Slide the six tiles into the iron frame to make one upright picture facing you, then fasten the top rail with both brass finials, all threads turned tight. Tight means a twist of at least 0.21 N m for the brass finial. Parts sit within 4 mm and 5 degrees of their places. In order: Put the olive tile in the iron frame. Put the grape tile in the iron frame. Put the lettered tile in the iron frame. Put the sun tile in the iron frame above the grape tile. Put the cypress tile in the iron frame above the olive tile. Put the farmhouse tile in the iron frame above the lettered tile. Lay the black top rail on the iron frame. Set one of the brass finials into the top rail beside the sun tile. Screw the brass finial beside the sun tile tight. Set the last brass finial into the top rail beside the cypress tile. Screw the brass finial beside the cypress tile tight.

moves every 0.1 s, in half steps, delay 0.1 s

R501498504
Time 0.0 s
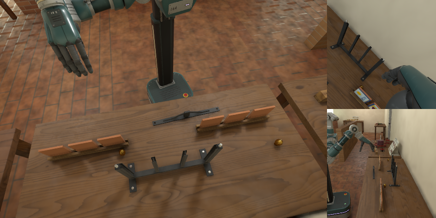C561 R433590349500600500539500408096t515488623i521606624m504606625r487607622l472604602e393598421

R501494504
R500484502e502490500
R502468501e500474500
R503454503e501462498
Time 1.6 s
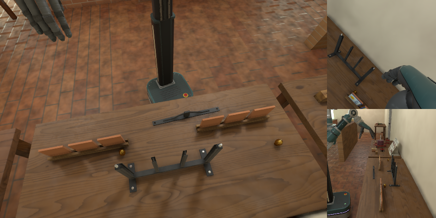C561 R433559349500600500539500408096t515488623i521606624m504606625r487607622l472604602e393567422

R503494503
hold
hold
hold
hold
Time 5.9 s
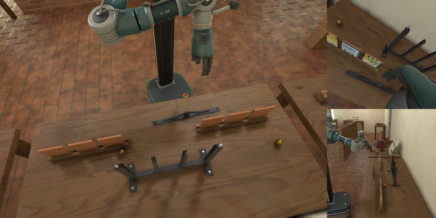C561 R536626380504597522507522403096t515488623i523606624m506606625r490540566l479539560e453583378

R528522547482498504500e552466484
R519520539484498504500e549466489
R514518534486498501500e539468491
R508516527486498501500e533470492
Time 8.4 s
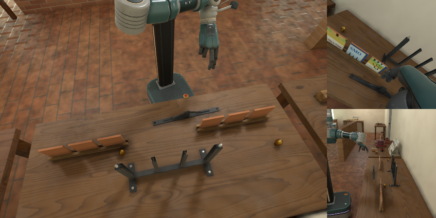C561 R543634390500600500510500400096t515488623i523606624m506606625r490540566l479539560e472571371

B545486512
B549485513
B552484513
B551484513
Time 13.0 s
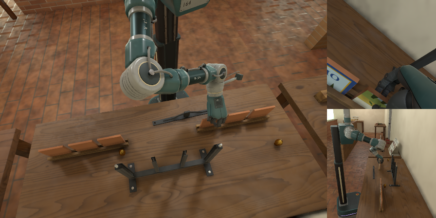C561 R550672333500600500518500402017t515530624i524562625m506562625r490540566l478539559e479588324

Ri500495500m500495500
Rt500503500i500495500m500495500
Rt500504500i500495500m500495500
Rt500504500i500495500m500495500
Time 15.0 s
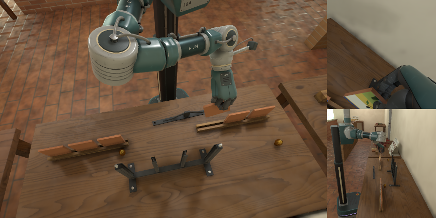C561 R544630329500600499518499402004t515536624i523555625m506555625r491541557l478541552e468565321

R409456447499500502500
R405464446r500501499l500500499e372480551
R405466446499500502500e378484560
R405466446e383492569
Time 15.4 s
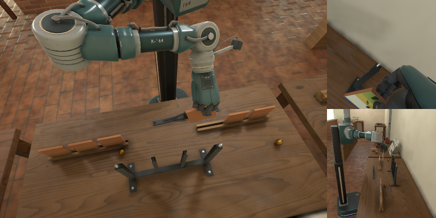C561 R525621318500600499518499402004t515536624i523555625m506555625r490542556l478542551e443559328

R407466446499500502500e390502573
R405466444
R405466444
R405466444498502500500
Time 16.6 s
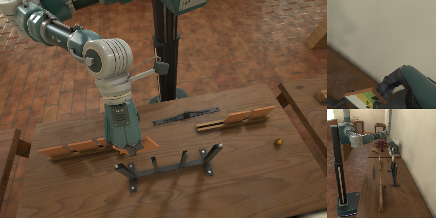C561 R474608283498600497518498402004t515536624i523555625m506555625r490542556l478542551e406562361

R503522470
R504510489
hold
R501496504
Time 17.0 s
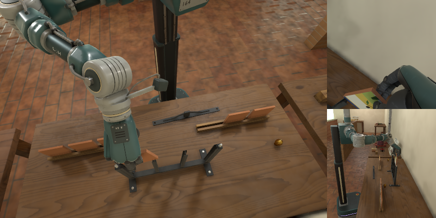C561 R475611279497600497518498402004t515536624i523555625m506555625r490542556l478542551e407562358

hold
Rt500516494r500501500
hold
R501486504
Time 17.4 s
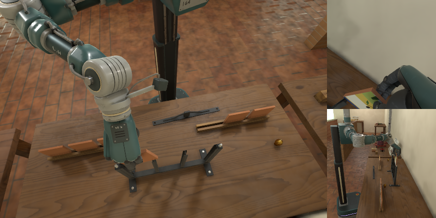C561 R475611279498600497518497402004t515536624i523555625m506555625r490543556l478542551e407562358

R504464507
R510454518499500502500
R525462535497500507500
R537478551498498511500
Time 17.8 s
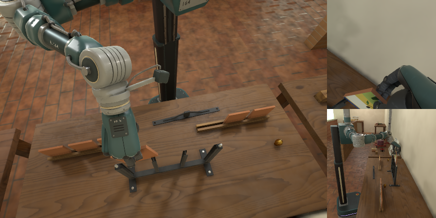C561 R476605281497600496518497402004t515536624i523555625m506555625r490543556l478542551e407562358

R546490563499498515500
R547496569498498517500
R550498572497500515500
R550500572497500515500
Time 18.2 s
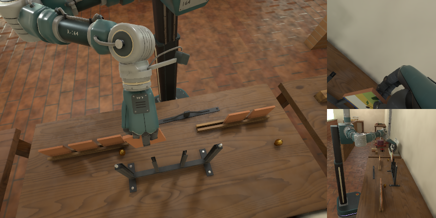C561 R485603294486599494519497402004t515536624i523555625m506555625r490543556l478542551e411561354

R550500572497498515500
R547510567497498515500e536482463
R543528562499498515500e538478460
R533550546499500513500i499493497e534490463
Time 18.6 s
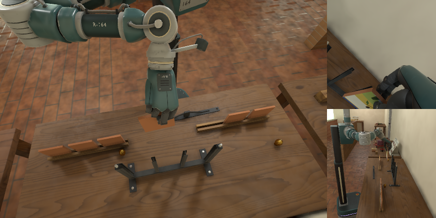C561 R493605306477597492520497402004t515536624i523555625m506555625r490543556l478542551e416559348

R519570528
R508584515
R502590508
R501590504
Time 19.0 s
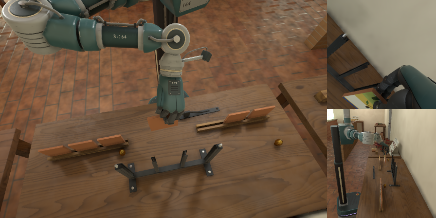C561 R496622311473596492520498402004t515536624i524555625m506555625r490543556l478542551e423561341

R501590504
R501590504
R501590504e516526488
R501588504e519522485
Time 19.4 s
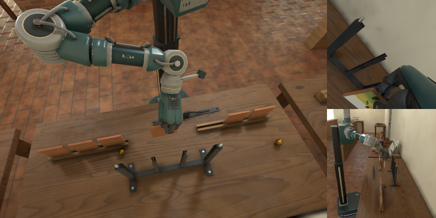C561 R496641311473596493520498402004t515536624i524555625m506555625r490543556l478542551e426567338

R501588504e521524485
R501588504e523534486
R501588504e523534486
R501580504e522532489
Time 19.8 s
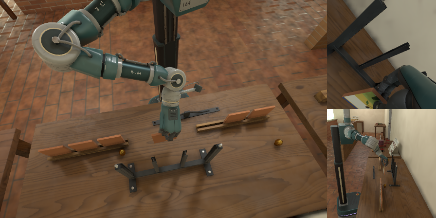C561 R496659311473596493520498402004t515536624i524555625m506555625r490543556l478542551e431573335

R500564502500498500500e522526491
R500542502
hold
R501502504
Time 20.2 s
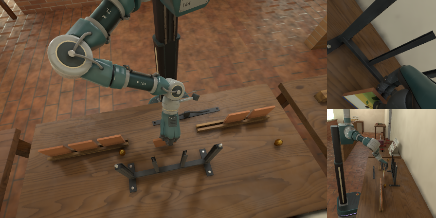C561 R496669311473596493521498402004t515536624i524555625m506555625r490543556l478542551e435577333

hold
hold
R502500501
R502502501
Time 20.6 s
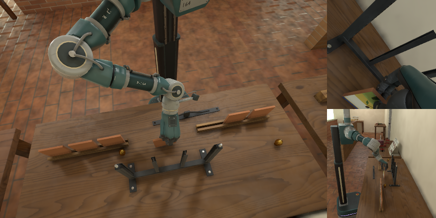C561 R496669311473596492521498402004t515536624i524555625m506555625r490543556l478542551e435577333

R500506502
R500506502
R501508504
R501506504t502516494i499494498m499491496
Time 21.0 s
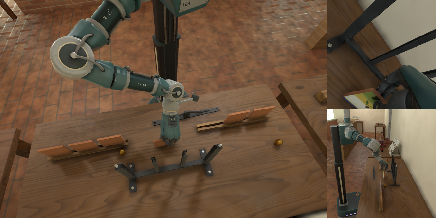C561 R496671311473596492521498402004t515536624i524555625m506555625r490543556l478542551e436578333

R500506502
R500506502
R500508502
R501508504
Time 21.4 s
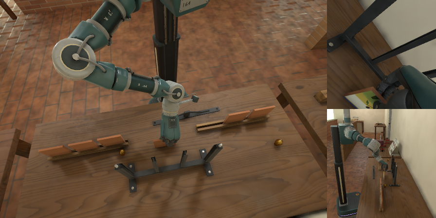C561 R496672311473596492521498402004t515536624i524555625m505555625r490543556l478542551e436579333

R501498504
hold
hold
hold
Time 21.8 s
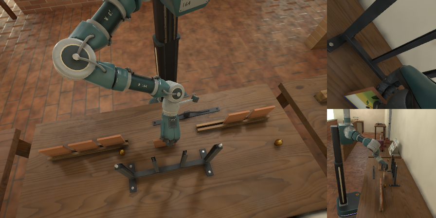C561 R496672311473596492521498402004t515536624i524555625m505555625r490543556l478542551e436579333

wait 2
Rt500510497i499495499m500495498
Rt500502500i500499500m500499500
Rt500499500i500501500m500501500
Rt500499500i500502500m500502500
Rt500499499i500502499m500502499
Rt500498500i500503500m500503500
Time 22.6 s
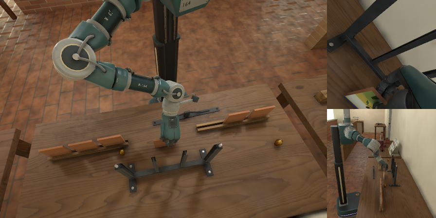C561 R496672311473596492521498402008t515534624i524557626m505557625r490543556l478542551e436579333

Rt500496500i500504500m500504500
Rt500497500i500505500m500505500r500499501l500499501
Ri500503500m500503500
Rt500501500m500502500r500500503
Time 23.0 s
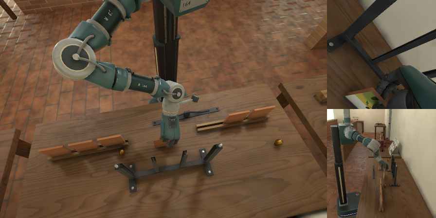C561 R496672311473596492521498402016t515530624i524562625m506561625r490542557l478541551e436579333

R499500502501500496500r500499504l501499505
R497500503503502487500m501501500r500499503l501500504
R494502501505502478500i499500500r500497504l501499503
R494504501508502471500r500498504l500500502
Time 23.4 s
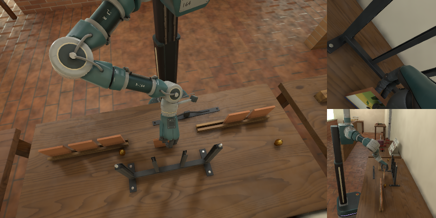C561 R496673311478597494520499402016t515531624i524563626m506563625r490541561l478540555e434578334

R492506500509502469500t500499500
R494504499508502473500r500500502l500500502
R496502501504502481500r500500502
Rl500500502
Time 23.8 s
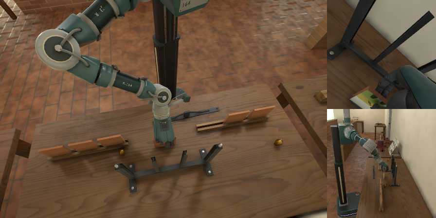C561 R495674311498600500519500402017t515531624i523563626m506563625r490539565l478540558e425577341

Rr500501501
hold
Rl501499501
Rt500501500i500498500m500498500
Rt500504500i500494500m500495500
Rm500495500
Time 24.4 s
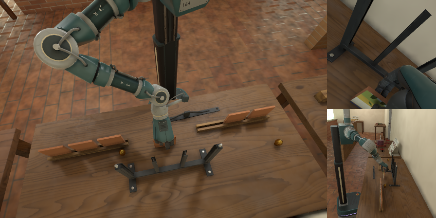C561 R495674311500600500518500402016t515531624i523562626m506562625r490540566l479539560e424577341

Rt500504501i500494500m500495500
Rt500504500i500494500m500495500
Rt500499500i500494500m500495500
Ri500499499m500494499
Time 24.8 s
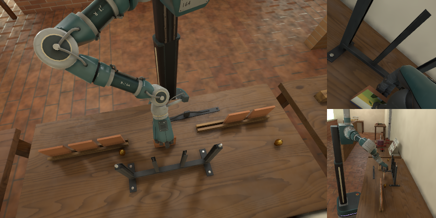C561 R495674311500600500518500402007t515534625i524556626m507556626r490540566l479539560e424577341

Rt500509498i499496498m500498499l500500499
Rt501518495i499495498m499498498r500500497l500500498
Rt502523492i498492497m499495496l501500497
Rt502519493i498490496m499493496r500500497
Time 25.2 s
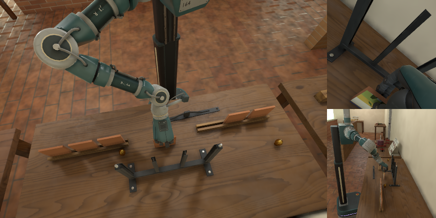C561 R495674311500600500518500402005t515535625i524555626m507554626r490540565l479539559e424577341

R500486502i497489496m499491496r500500497l501500497
R500468502
R502446501t502518494r500500497l500500498
R502432501500500500500i498489496r500500497l500500498
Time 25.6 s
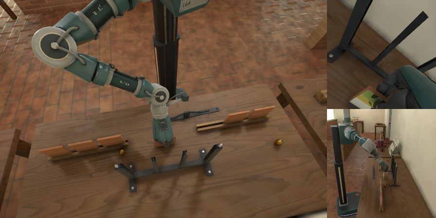C561 R495672311500600500518500402004t515536624i523555626m506555626r491540561l480539555e423576342

R502412501
R500396502r499501498l500501498e462462532
R500386500e461464536
R495386497e464470537
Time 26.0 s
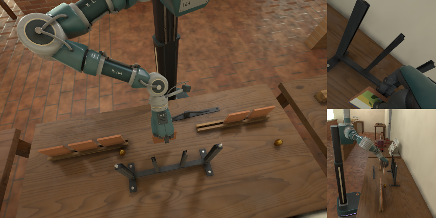C561 R495655310500600500518500402004t514536625i524554626m505555626r491540558l479539553e417570347

R487388489i498490496r500501499l500501499e463476542
R478392476
R465400465
R454408455499500502500m500491495r500501499l500501499
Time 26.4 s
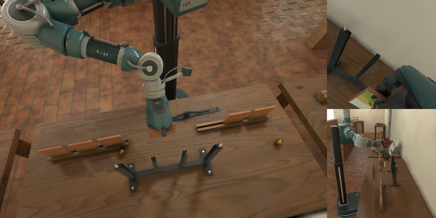C561 R493633308500600500518500402004t514535625i524554626m505555626r490541557l478541552e410564355

R446416447
R445422443497500503500
R445430443497502503500
R452438444497502503500
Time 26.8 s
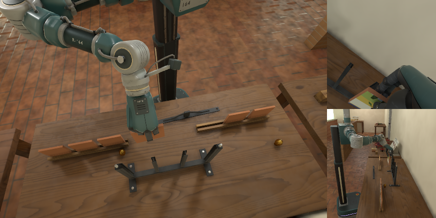C561 R482616297499600499519499402004t514535625i524554626m506555626r490542556l478542551e405564362

R464462443
R478486442
R492510448
R500522457
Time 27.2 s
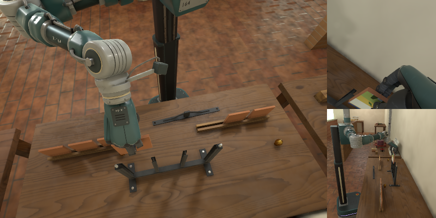C561 R474608284498600498518498402004t514535625i524553626m506555626r490542556l478542551e406563361

R503518477
R503508493
R500498502498500500500
R501496504
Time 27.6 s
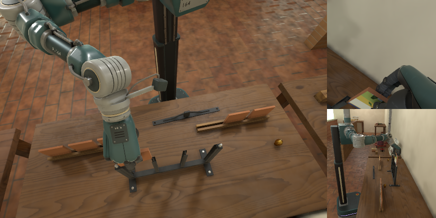C561 R474611279498600498518498402004t514535625i524553626m506555626r490542556l478542551e407563359

hold
Rt504519493r499501499
hold
R503502503498504500500
